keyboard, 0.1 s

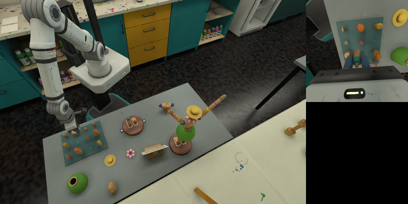R -419 808 378, 0 100 -1, 44 -1 -90, 22. Base. Camera 1662, 1 82 57, 100 -1 0

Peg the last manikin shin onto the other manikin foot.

> d20 r6 w17 x22
